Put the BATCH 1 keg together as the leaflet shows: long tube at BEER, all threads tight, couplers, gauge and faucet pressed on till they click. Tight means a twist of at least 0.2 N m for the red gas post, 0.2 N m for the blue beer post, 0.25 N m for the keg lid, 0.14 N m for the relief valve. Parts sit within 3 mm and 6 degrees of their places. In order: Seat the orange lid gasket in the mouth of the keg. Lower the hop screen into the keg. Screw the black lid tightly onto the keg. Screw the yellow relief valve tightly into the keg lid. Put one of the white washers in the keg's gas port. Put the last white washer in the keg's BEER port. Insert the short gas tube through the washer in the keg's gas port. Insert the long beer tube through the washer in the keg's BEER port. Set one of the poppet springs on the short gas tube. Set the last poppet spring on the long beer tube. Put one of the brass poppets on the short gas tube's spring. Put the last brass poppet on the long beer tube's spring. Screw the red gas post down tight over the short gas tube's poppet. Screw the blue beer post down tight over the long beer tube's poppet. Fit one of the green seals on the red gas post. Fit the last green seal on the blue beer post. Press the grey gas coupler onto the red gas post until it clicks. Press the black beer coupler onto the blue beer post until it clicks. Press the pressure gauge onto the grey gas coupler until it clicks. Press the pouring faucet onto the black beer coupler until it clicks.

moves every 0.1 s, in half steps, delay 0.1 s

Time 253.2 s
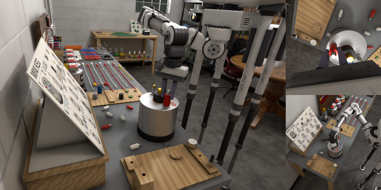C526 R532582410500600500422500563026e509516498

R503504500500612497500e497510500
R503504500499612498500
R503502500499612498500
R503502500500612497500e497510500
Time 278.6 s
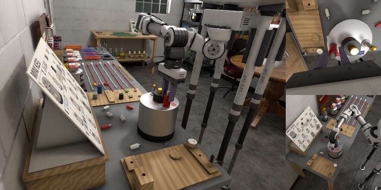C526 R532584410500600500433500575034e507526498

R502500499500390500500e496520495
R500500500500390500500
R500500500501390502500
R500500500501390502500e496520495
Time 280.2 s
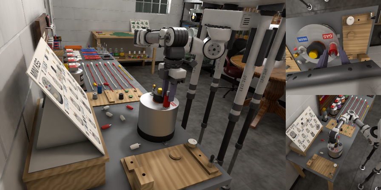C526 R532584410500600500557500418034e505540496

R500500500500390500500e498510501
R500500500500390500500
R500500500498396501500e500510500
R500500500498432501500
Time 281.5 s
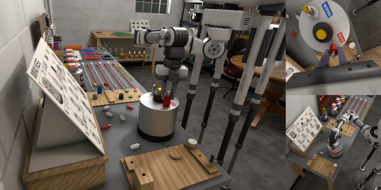C526 R532584410500600499599500512026e505541496

R500500500502546499500
R500500500502588499500e500488503
R500502500500612497500
R501502502499616498500e503482503
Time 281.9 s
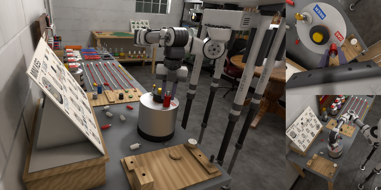C526 R532584410500600500596500471026e505539496

R501502502499616498500
R503502500499616498500e502476506
R503502500500616497500
R503502500500616497500
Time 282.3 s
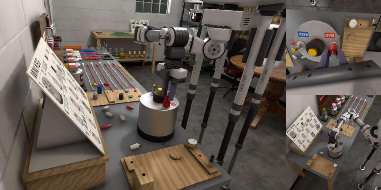C526 R532584410499600500553500415026e505536496

R503502500499616498500e502480506
R503502500499616498500
R503502500499616498500e504476507
R503502500497616497500
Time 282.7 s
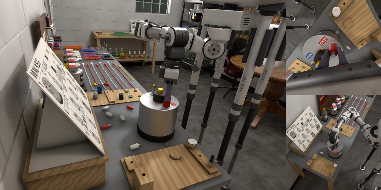C526 R532584410499600501475500403026e506531497

R502502499497616497500e505476506
R502502499499616498500
R502502499500616500500e505470503
R502502499499616498500
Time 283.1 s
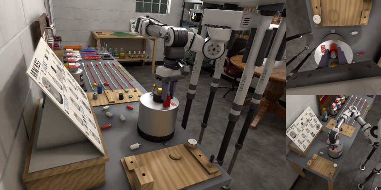C526 R532584411500600500412500452026e507526497

R502502499499616498500e508470503
R502502499499616498500
R502502499499616498500e510466502
R502502499500616497500
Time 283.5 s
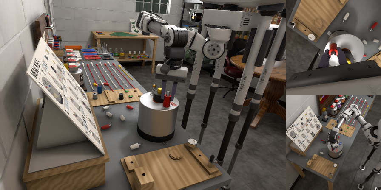C526 R532584410500600500409500541026e509518498

R502502499500616497500
R502502499499618498500e500502500
R500502500499618498500
R500502500499616498500e498508501
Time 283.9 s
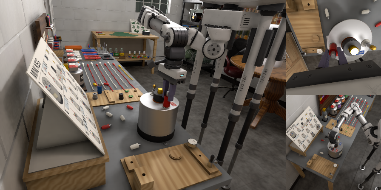C526 R532584410500600500459500591026e509515497

R500502500500618500500e497508503
R500502500500612500500
R498502501499574498500
R498502501499532498500
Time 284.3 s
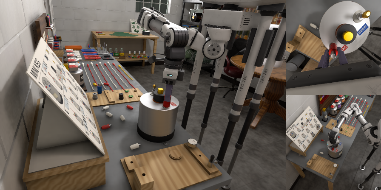C526 R532584410500600500536500593026e509516497

hold
hold
R500502500500502500510
hold
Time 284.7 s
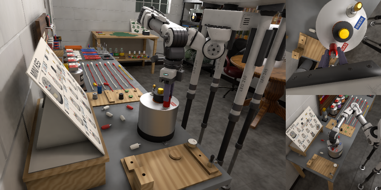C526 R532584410500600500548500588026e509516498

hold
hold
hold
hold
R500484500
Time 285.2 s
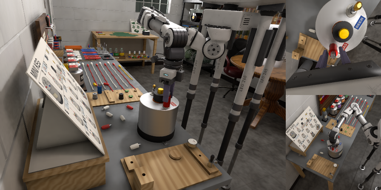C526 R532584410500600500548500588036e509516498

R500466500
R498452501501500502500e503492503
R497450503e497508505
R491460511500490500500e498514513
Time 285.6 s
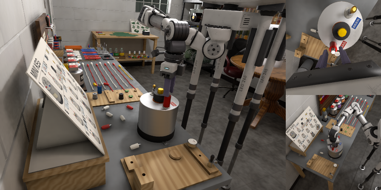C526 R532577410500600500548500588036e510514498

R483476520500480500500
R474488531500472500500
R468494536500466500500
R461500544500462500500
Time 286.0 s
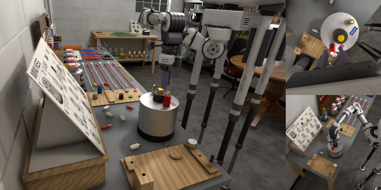C526 R527572416500600500532500595036e510518505

R454504551501462502508
R448508559501462502500
R443510563500462500500e518528567
R440516568500462500500e523528573
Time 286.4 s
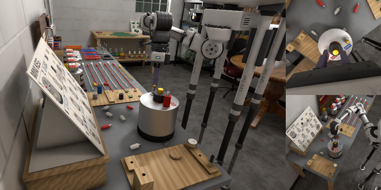C526 R516574428500600500505500600038e512525518

R435518572501462502500
R432520577501462502500
R429522580501462502500
R427526581500462500500e533532559
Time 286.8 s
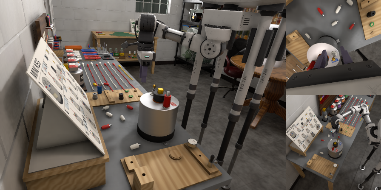C526 R505577441500600500481500598044e516530529

R427528581500462500500e534524555
R427528581501464502500
R426528580501464502500
R426530580501464502500
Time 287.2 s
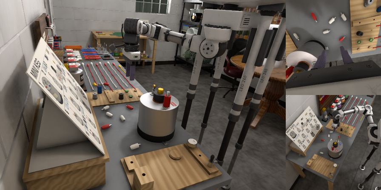C526 R490583458500600500457500590044e523537540

R427532581501464502500e525520529
R427532581501464502500e524516527
R427532581501464502500e518518521
R428534578501462502500e513516515
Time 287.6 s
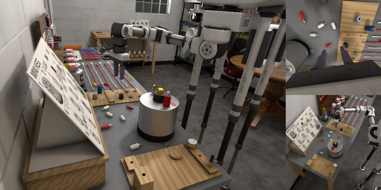C526 R475589475501600500435500576044e528542547

R429540577501462502500e512518511
R431538576501462502500e504514505
R434534573500462503500e504514502
R440536568501460502500e497516497
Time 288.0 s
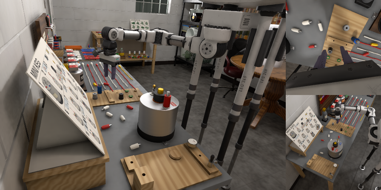C526 R461597491501600500418500557044e530545549

R443534563501460502500e495510494
R449538554501462502500e493516492
R453532549501462502500e491512489
R462532541501464502500e491512489
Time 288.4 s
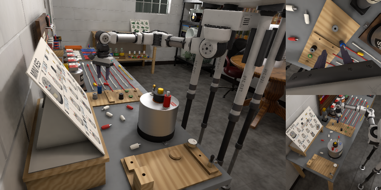C526 R450605504500600500405500532044e529548548

R468532533501468502500e491512489
R477532525500480500500e498512494
R483530517
R492518509498498501500
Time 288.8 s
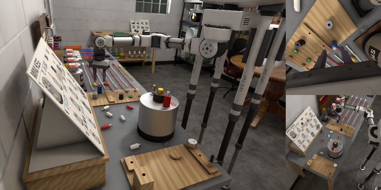C526 R444612511501600500401501514044e527551545

R497506503
R500500500501500502500
hold
hold
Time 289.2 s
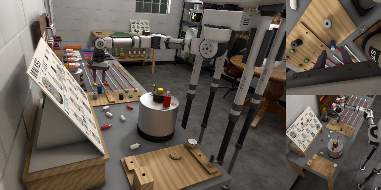C526 R444613511500600500401500514044e527552545

hold
R502516499
R502532496
R500544497
R500542500500500500495
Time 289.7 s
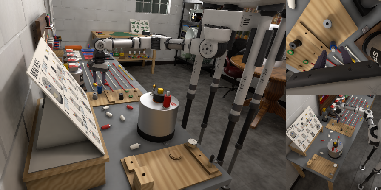C526 R444617511500600500401500514044e527555545

R500534500
R500524500500500500495
hold
R500504500500500500494
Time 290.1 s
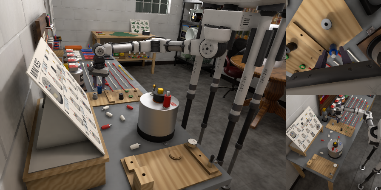C526 R444623511500600500401500513039e527557544

R500500500
hold
hold
R500500500500500500495
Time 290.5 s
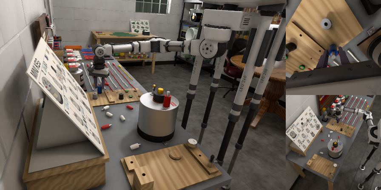C526 R444624511500600500401500513033e527558544

hold
R500500500500500500495
hold
hold
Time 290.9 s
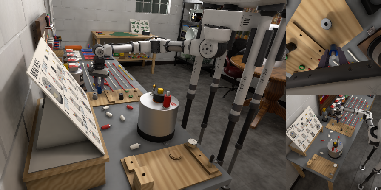C526 R444624511500600500401500513026e527558544

hold
R500500500500500500495
hold
R500500500500500500504
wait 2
R503484497e500486503
R508468493500498500500e504480507
R517458486500484500500e508476512
R527458476500470500500e510480515
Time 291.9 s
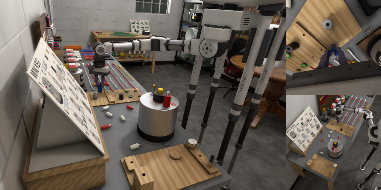C526 R445620510500600500401500512026e528556545

R535454467500462500500e512476516
R543452461500462500500
R550450454499462498500
R558448447500462497500
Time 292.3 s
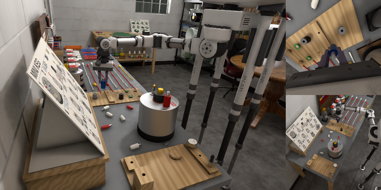C526 R452610503499600500401499486026e530551548

R564446442502460499500e510472512
R568446435500460500500e508472509
R571444433499462498500e502470506
R573446432499464498500e499476498
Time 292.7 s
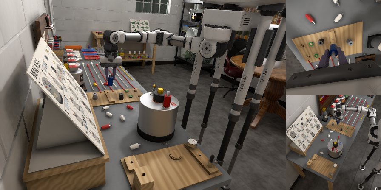C526 R467597489500600500410500456026e533545551

R575448430502462499500
R576448429500462500500e491474489
R576450429499464498500e487472485
R576452429499464498500
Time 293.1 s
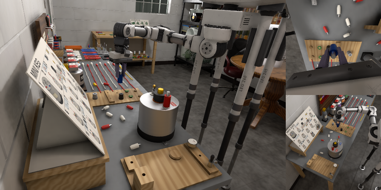C526 R482587474499600500425500434026e531540550

R575452427500462497500
R576456429502462499500e474474470
R573458429500462500500e471474464
R573462432500462500500e476460466
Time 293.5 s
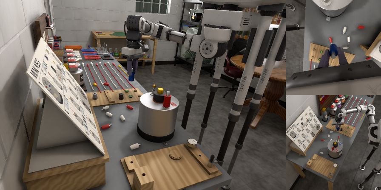C526 R497577460499600501445500416026e526534544

R568466435499462498500e480444462
R564470439499462498500e481450463
R558476445499462498500
R552480453500462500500
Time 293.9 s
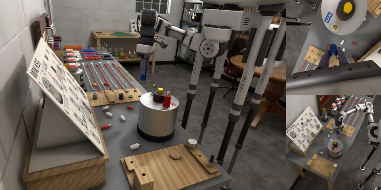C526 R511571447500600500470500405026e522526536

R544488459500462500500
R536494466500464500500
R527504474500474497500e485498473
R518510481499488498500e491498481
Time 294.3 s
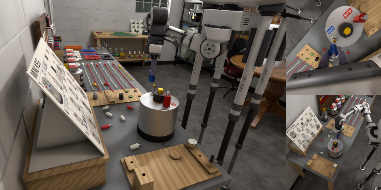C526 R518569439500600500494500400026e517526529

R511508491500496500500
R503504497
hold
hold
hold
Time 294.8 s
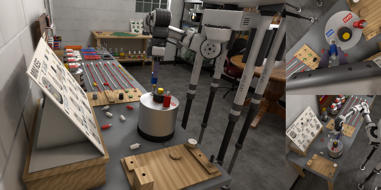C526 R520571438500600500495500400026e517526527

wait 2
R503504500
R507508502
R506516500
R503522500
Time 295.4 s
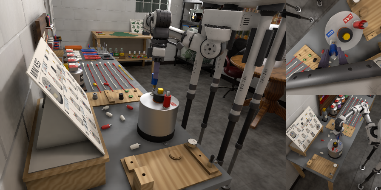C526 R520572438500600500495500400026e517526528

R502528499
R500532500
R500530500
R500524500
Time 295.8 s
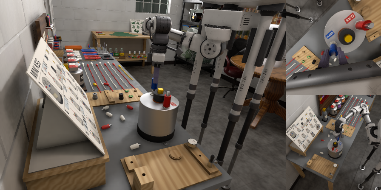C526 R520579438500600500495500400026e516530528

R500514500
R500508500
R500506500
R500506500
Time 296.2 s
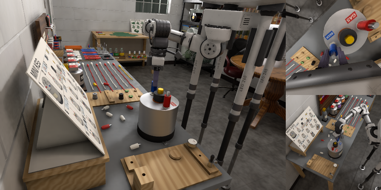C526 R520581438500600500495500400026e516531528

R500504500
hold
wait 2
R500504500
R500508500e501498504
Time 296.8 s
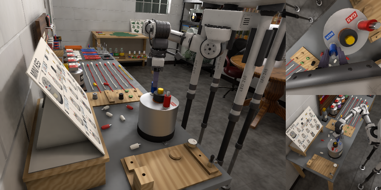C526 R520582438500600500495500400026e516532528

hold
R500502500500508500500
R500502500500544500500
R500504500500582500500e505478503
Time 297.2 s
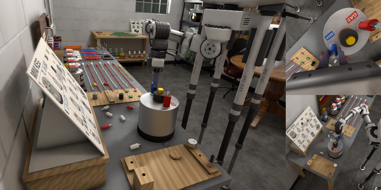C526 R520582438500600500493500400026e516531528

R500504500500606500500
R500504500500612500500e508466503
R501504502500612500500
R501504502500612500500e508468501
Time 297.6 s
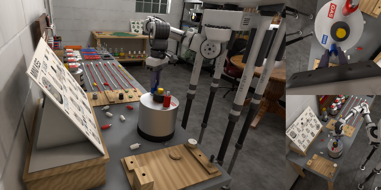C526 R520582438500600500434500425026e517526528

R503504503499612498500
R503504503499612498500e513464502
R503504503502612499500
R504504505502612499500
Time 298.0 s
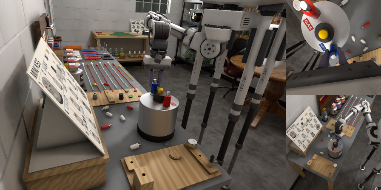C526 R520582438500600499400500503026e519517528

R505504503502612499500e503492500
R505504503500612497500
R505502503500612497500e503496500
R507502502500612497500e497508500
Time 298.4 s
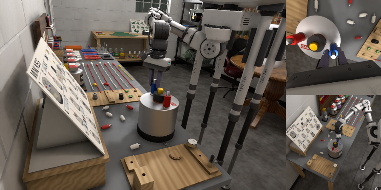C526 R520582438499600500425500566026e520516528

R507502502500610497500
R507502502500610497500e498504501
R508502501500612497500e498504501
R508502501500612497500
